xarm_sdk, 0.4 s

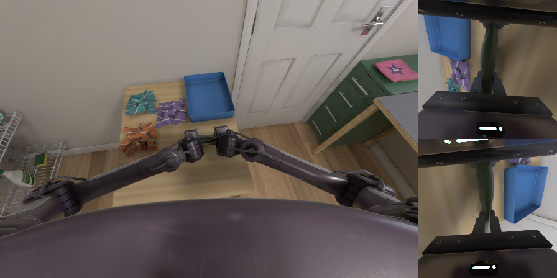R 483 -57 866, 58 10 -81, 80 10 59, 11. L 473 50 865, 59 3 -81, -80 -9 -59, 21. Base. Camera 121 -3 1509, 49 -2 -87, -4 -100 0
right.set_servo_cartesian([483.4, -56.6, 866.4, 143.7, -1.4, 97.8])
right.set_gripper_position(84)
left.set_servo_cartesian([473.2, 49.8, 865.2, -143.8, -1.5, -84.7])
left.set_gripper_position(162)
base.move(0.0, 0.0, 0.0)

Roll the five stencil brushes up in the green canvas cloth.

right.set_servo_cartesian([483.4, -56.7, 866.4, 143.3, -1.3, 97.8])
right.set_gripper_position(22)
left.set_servo_cartesian([473.1, 49.8, 865.4, -143.7, -1.6, -84.7])
left.set_gripper_position(147)
base.move(0.0, -0.1, 0.0)
